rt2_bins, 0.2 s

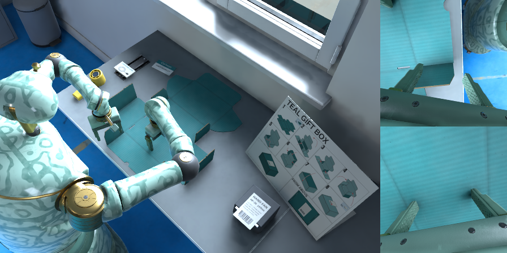R 533 -52 15, 0 -1 -100, 100 1 0, 105. L 384 88 68, 0 0 -100, -94 34 0, 80. Base. Camera 58 -707 1261, 40 41 -82, 71 -70 0

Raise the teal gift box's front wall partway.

0 128 128 128 128 128 128 10 128 128 122 128 128 128 71 128 128 128
